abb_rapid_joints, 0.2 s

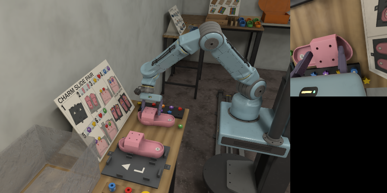R joints -40 41 -32 100 -94 -67 -101, 555 271 57, 0 53 -85, 100 0 -1, 72. Torso joints 403. Base. Camera 272 1150 673, 26 -82 -50, -95 -30 0
MoveAbsJ [-40.3,41.3,-31.7,100.3,-94.3,-66.8,-101.3], vmax, fine, tool0;
g_MoveTo 72.0;
Set_torso [403.0];
Set_base [0.0,0.0,0.0];

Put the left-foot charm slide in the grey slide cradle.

g_MoveTo 32.0;
Set_base [0.0,-0.1,0.0];
